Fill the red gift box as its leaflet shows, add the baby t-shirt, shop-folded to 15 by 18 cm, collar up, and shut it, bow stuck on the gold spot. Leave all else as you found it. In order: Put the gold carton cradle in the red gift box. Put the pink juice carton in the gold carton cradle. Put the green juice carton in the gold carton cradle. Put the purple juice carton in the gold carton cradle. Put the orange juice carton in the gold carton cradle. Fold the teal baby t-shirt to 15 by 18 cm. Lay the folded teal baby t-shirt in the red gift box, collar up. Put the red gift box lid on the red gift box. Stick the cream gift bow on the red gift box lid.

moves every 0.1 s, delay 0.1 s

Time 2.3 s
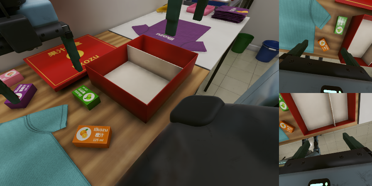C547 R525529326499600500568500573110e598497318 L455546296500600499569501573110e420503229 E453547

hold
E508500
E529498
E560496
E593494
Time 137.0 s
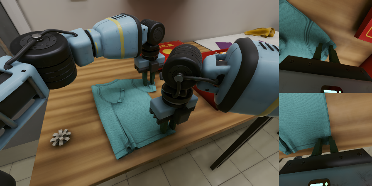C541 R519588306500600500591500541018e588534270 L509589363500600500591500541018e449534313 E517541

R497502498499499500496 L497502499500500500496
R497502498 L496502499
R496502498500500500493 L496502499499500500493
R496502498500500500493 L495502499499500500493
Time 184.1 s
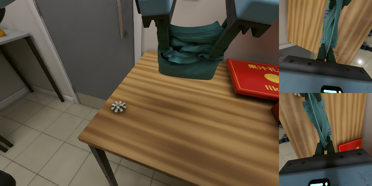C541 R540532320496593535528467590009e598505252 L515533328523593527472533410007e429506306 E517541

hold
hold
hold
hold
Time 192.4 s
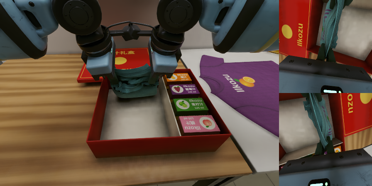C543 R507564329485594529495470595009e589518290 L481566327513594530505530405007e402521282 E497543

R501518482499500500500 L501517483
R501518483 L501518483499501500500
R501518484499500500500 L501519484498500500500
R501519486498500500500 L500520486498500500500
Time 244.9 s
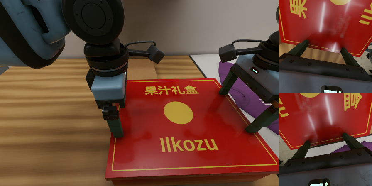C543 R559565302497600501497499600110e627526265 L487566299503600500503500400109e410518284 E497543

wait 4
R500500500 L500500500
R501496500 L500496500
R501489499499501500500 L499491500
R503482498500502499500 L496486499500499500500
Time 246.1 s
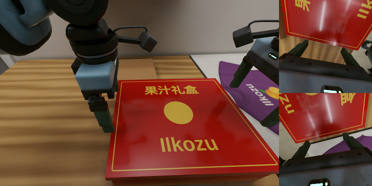C543 R564555300499600500501500600110e628523262 L479559298501600500505500400105e402515280 E497543

R522484491500504499500 L456494495500497501500e464502480
R522487491499503499500 L458498494500497501497
R523488492500503500500 L458500494500497501500
R525490492500504500500 L456501493499496501500
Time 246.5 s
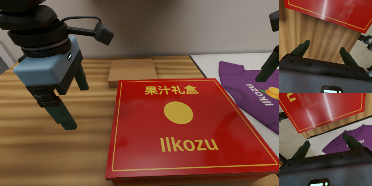C543 R573549296500600500506500600110e632523257 L463556296501600501508501400102e390516273 E497543

R526491491500504500500 L455502492499496500500
R525492491500503500500e510502481 L454502491500496500496e466509467
R521495492500503500500e508499481 L452502490500496501500
R517497494e506499485 L451501490500496501500
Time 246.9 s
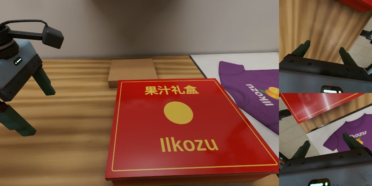C543 R585544292499600501512500599110e637525247 L441557293501600500515500401098e371522257 E497543

R509499497e503500492 L451502490500496500500
Re500500499 L450503490500495500497
L451503490500495500500
L451503490500496501500
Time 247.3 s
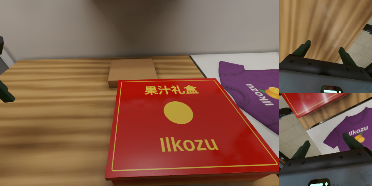C543 R588544291499600500513500599110e638525245 L422558289501600501521500402095e362527244 E497543

L452503491499496501500
L452503492499496500497
L450505492500497500500
L448506491500497501500
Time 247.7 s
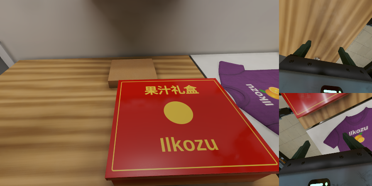C543 R588544291500600500513500599110e638525245 L398559284501600500527500404092e355536225 E497543

L448507491500496501500
L449509491500496501497
L452511492500497501500
L457511493501497501500
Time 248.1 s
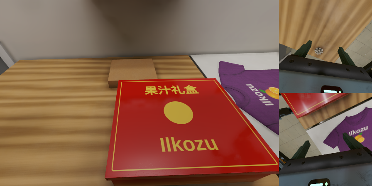C543 R588544291500600500513500599110e638525245 L375563281500600500532500405089e353541213 E497543

L465512495500497500500
L473513496500498500500
L479517497
L483519497
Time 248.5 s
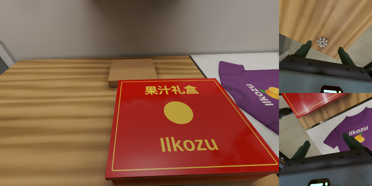C543 R588544291500600500513500599110e638525245 L361568278501600500535500406089e353544207 E497543

L489517499
L494513499
L498507500
hold
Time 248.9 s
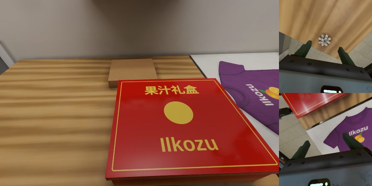C543 R588544291500600500513500599110e638525245 L357575278501600500535500406089e353544204 E497543

L500500500
L500500500
L500501501500500500495
L501506502
L501511503500500500493
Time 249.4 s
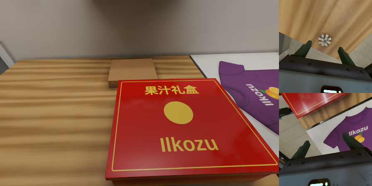C543 R588544291500600500513500599110e638525245 L357576278500600500535500406084e353544204 E497543

Re500499500 L501516502e500505499
L500518501500500500496
L500517501
L500517500500499500495
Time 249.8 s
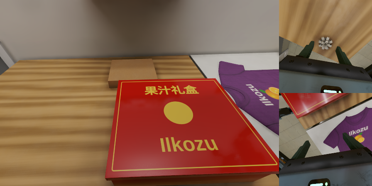C543 R588544291500600500513500599110e638525245 L357583279500600500535500406073e353546203 E497543

L500513500
L500509500
hold
hold
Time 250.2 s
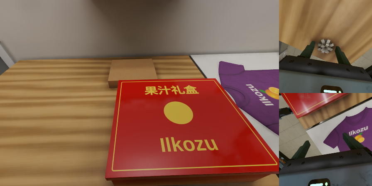C543 R588544291500600500513500599110e638525245 L357588279500600500536500407068e353546203 E497543

L500500500
L500500500500500500497
hold
hold
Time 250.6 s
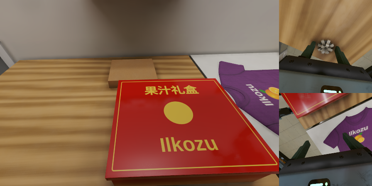C543 R588544291500600500513500599110e638525245 L357588279500600500536500407065e353546203 E497543

hold
hold
L500501500
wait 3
L500500500500500500497
L500500500500500500496
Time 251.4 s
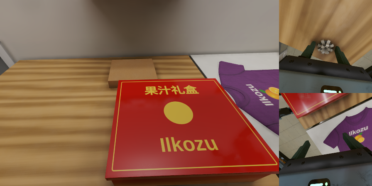C543 R588544291500600500513500599110e638525245 L357588279500600500536500407065e353546203 E497543

hold
L500500500500500500497
hold
L500499500500500500497
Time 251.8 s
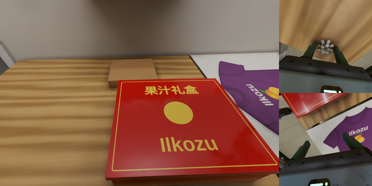C543 R588544291500600500513500599110e638525245 L357588279500600500536500407058e353546203 E497543

hold
L500500500500500500497
hold
L500500500500500500497
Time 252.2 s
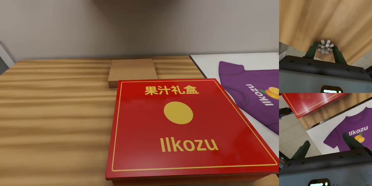C543 R588544291500600500513500599110e638525245 L357588279500600500536500407052e353546203 E497543

hold
hold
L500500500500500500497
hold
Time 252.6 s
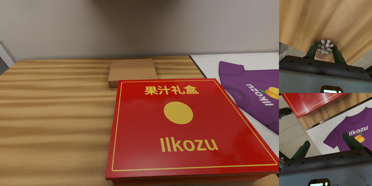C543 R588544291500600500513500599110e638525245 L357588279500600500536500407049e353546203 E497543

L500500500500500500497
hold
hold
L500496500500500500497
L500490500
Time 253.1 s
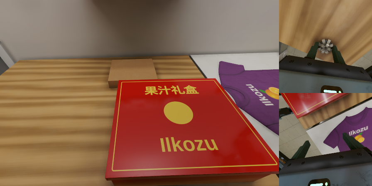C543 R588544291500600500513500599110e638525245 L357587279500600500536500407045e353546203 E497543

L501484500
L503479500500501500500
L508474501500502500497
L515472502500502500496
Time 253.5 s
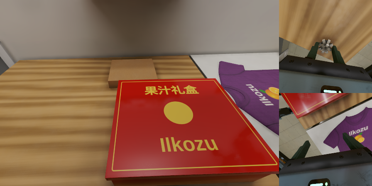C543 R588544291500600500513500599110e638525245 L359578279500600500534500406043e353545205 E497543

L524471504500502500508
L531471505500503500508
L535475505499503500500
L536481505499503500500
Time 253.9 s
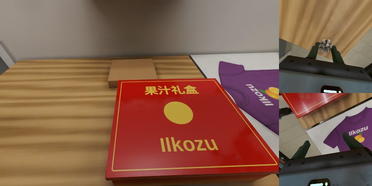C543 R588544291500600500513500599110e638525245 L371566281500600500531500405041e353542212 E497543

L538485506500503500500
L540487506500503499508
L543489507500503499500
L546490507500503500500e506485527
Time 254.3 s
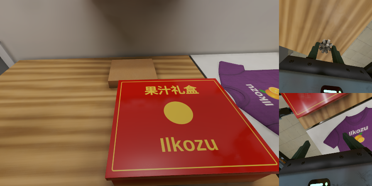C543 R588544291500600500513500599110e638525245 L389560283500600500527500404040e354538222 E497543

L548490507500503500500e508481529
L549490508500503499508
L550492508500503499500
L551492508500503500500
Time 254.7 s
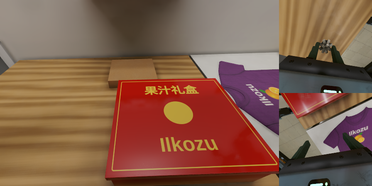C543 R588544291500600500513500599110e638525245 L410556286500600500522500403040e358530236 E497543

L552494507500503500500
L552495507500503499500e523482537
L551497507500503499508e525482535
L550498507500503499500e529483535
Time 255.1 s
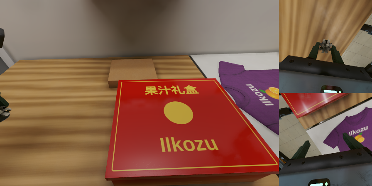C543 R588544291500600500513500599110e638525245 L432554289500600500518500402039e368522253 E497543

L550499507500503500500e531484534
L550499507500503500500e534485533
L552500507e537487532
L553500507500502499500e540488530
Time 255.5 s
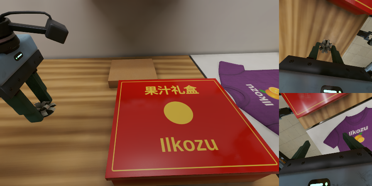C543 R588544291500600500513500599110e638525245 L454554292499600500514500401038e383516267 E497543

L553500507500503499500e543489528
L553500507500503499500e545490525
L553500507501503500500
L551500507501503500500
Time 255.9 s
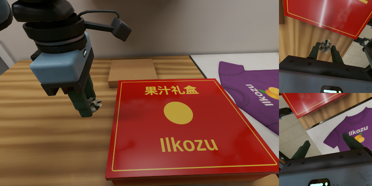C543 R588544291500600500513500599110e638525245 L478554295499600500510500400038e403511279 E497543

L549500506500502499500
L547500505500502499500e544495511
R500500500 L543500505500503500500e541494507
L539500504501503500500
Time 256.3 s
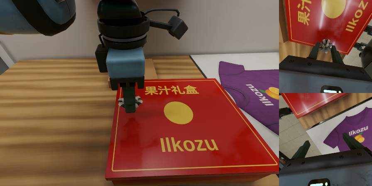C543 R588544291500600500513500599110e638525245 L498554298499600499506499400038e423509284 E497543

L535500504
L532502503500501499500
L529505503
L526507502
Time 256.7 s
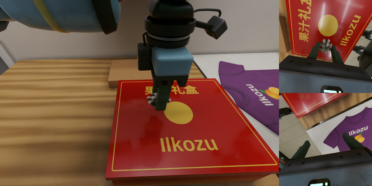C543 R588544291500600500513500599110e638525245 L512555299500600500504500400038e437510286 E497543

L524509502500501500500e523503500
L522510502e521502499
L516509501
L510507501
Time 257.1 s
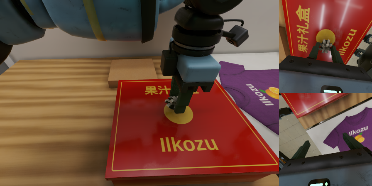C543 R588544291500600500513500599110e638525245 L521558300500600500503500400038e444511286 E497543

L505503500
hold
L500500500
hold
hold
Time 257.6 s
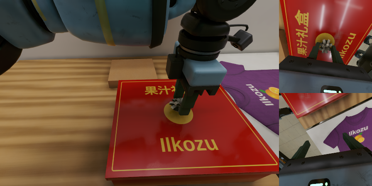C543 R588544291500600500513500599110e638525245 L523560300500600500503500400038e447512286 E497543

hold
L500503501
L500507502
L500510501
L500510501
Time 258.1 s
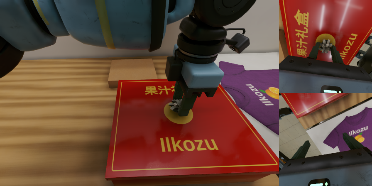C543 R588544291500600500513500599110e638525245 L523562300500600500503500400038e447513286 E497543

L500508500
L500505500
L500504500
L500503500
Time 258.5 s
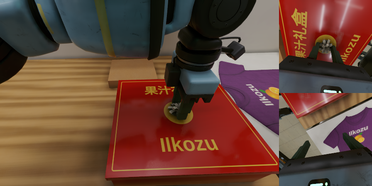C543 R588544291500600500513500599110e638525245 L523565300500600500503500400039e447515287 E497543

L500503500
L500503500
L500503500
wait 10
L500501500
L500499500
L500497500
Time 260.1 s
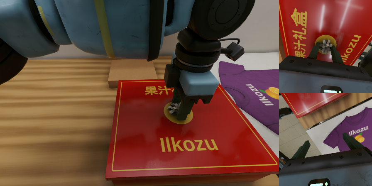C543 R588544291500600500513500599110e638525245 L523565300500600500503500400039e447515287 E497543

L500496500
L500497500
hold
hold
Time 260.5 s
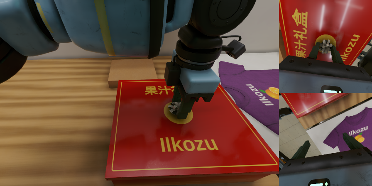C543 R588544291500600500513500599110e638525245 L523564300500600500503500400038e447515287 E497543

L500494500
L500489500
L500489500
L500492499
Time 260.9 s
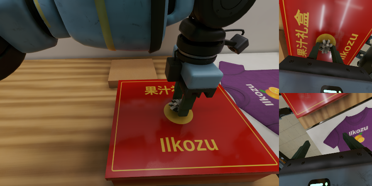C543 R588544291500600500513500599110e638525245 L523561300500600500503500400038e447513286 E497543

L500499500
L500506500
L500511500e499502501
L500511500
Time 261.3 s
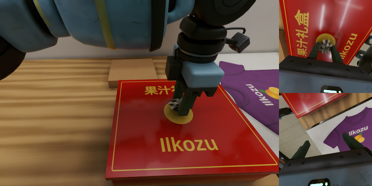C543 R588544291500600500513500599110e638525245 L523562300500600500503500400038e447514286 E497543

L500509500
L500507500500500500510
L500503501501500500509
L500501501
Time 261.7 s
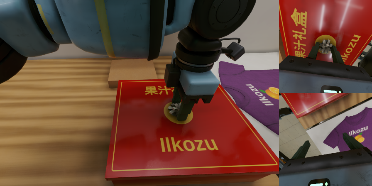C543 R588544291500600500513500599110e638525245 L523565300500600500503500400047e447515287 E497543

L500500500500500500500
L500500500500500500510
hold
hold
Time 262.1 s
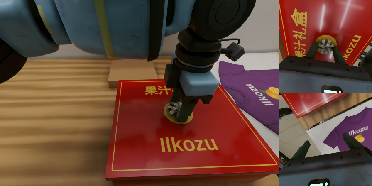C543 R588544291500600500513500599110e638525245 L523565300500600500503500400057e447515287 E497543

hold
L500500500500500500505
L500499500
L500497500
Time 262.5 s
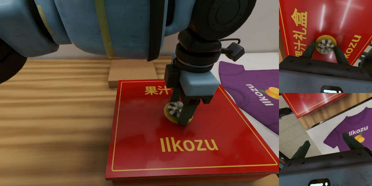C543 R588544291500600500513500599110e638525245 L523565300500600500503500400062e447515287 E497543

L500493500
L500489499
L500486499
L500486500
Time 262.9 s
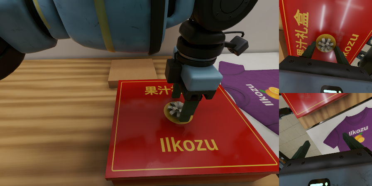C543 R588544291500600500513500599110e638525245 L523561300500600501503501400062e447513286 E497543

L500491500
hold
hold
hold
L500500500500500500479
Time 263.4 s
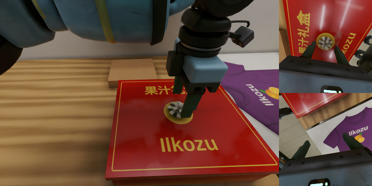C543 R588544291500600500513500599110e638525245 L523558300500600500503500400062e447512286 E497543

hold
hold
hold
L500499500500500500480
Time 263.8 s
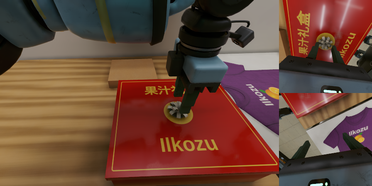C543 R588544291500600500513500599110e638525245 L523558300500600500503500400041e447512286 E497543

hold
L500500500
hold
L500501500500500500491
